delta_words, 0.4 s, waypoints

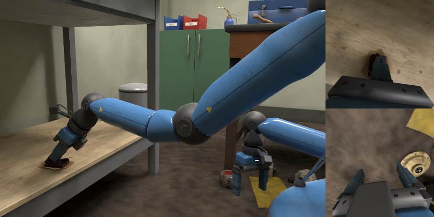R 292 433 851, 0 100 0, 93 0 36, 94. L -336 317 829, -62 77 16, 25 0 97, 2. Camera 590, 0 19 98, 100 -1 0

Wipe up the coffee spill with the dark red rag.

R right 0 L right 1 near 30 ccw 2 close 2
